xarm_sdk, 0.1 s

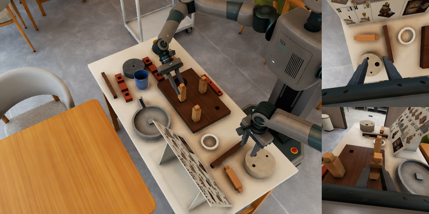R 561 -246 112, 1 82 -58, 100 -2 0, 31. L 527 218 177, 0 0 -100, -1 -100 0, 50. Base. Camera 1102 530 1258, -28 -52 -81, -86 51 -4
right.set_servo_cartesian([560.6, -246.3, 111.5, -179.8, -54.8, 88.9])
right.set_gripper_position(208)
left.set_servo_cartesian([526.9, 218.1, 177.1, -180.0, -0.2, -0.6])
left.set_gripper_position(334)
base.move(0.0, 0.0, 0.0)

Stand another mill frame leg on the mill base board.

right.set_servo_cartesian([560.8, -247.2, 111.5, -179.8, -54.9, 88.9])
right.set_gripper_position(1)
left.set_servo_cartesian([526.9, 218.2, 177.2, -180.0, -0.2, -0.6])
